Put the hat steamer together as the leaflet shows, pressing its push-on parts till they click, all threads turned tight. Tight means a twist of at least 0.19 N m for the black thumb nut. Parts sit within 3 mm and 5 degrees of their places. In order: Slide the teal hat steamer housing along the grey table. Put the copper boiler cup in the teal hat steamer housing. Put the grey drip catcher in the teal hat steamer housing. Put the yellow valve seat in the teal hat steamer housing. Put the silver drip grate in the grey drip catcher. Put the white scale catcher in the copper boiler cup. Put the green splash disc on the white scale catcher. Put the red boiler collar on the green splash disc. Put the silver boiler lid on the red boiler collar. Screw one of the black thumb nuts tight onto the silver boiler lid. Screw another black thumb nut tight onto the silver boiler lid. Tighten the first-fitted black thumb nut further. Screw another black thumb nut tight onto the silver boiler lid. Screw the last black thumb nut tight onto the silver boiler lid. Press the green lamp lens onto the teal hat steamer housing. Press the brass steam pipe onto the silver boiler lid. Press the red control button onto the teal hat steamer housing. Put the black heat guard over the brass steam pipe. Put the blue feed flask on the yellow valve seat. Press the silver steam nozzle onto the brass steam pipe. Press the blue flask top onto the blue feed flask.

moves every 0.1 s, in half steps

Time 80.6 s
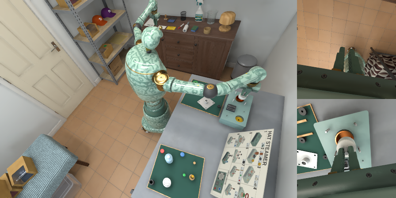C555 R628736391500600499586500449011e558685375 L480713646500600500585501448011e433688600

R500526500
hold
hold
hold
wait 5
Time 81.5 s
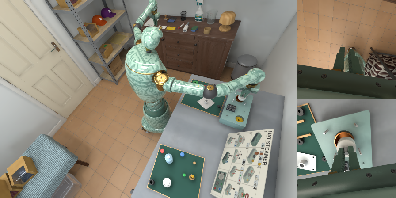C555 R628738392500600499586500449011e558687375 L480713646500600500585501448011e433688600

R497502507502500501500
R495504513504500500500
R496502509
hold
